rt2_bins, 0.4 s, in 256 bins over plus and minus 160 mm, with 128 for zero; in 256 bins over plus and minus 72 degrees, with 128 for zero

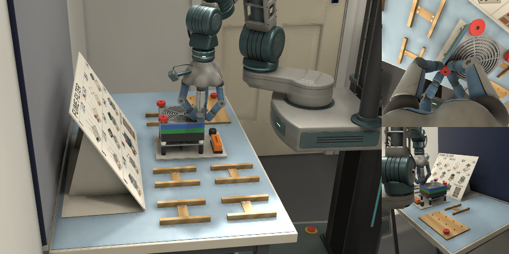R 417 176 127, 0 0 -100, -21 -98 0, 19, tips 0 -19 156, 19 0 157, 0 19 156, -18 0 157. Base. Camera 565 1417 696, -8 -90 -44, -100 9 1

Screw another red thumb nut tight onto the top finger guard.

0 128 128 128 128 127 108 215 128 118 130 141 128 133 128 141 133 113 128 134 128 128 128
